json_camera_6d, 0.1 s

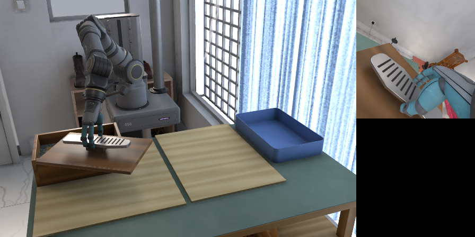R -241 64 1034, 3 91 41, -24 41 -88, 47, tips 13 8 105, 18 68 105, 4 68 105. Base. Camera 659, -3 -91 -41
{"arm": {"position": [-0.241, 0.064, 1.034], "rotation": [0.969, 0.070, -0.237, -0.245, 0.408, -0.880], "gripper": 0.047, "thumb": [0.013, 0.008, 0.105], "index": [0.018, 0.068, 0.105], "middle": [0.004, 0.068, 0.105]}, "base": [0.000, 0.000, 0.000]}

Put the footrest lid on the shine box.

{"arm": {"position": [-0.251, 0.056, 1.046], "rotation": [0.885, 0.170, -0.434, -0.465, 0.384, -0.798], "gripper": 0.032, "thumb": [0.015, 0.033, 0.100], "index": [0.018, 0.053, 0.103], "middle": [0.004, 0.059, 0.103]}, "base": [0.000, 0.000, 0.000]}
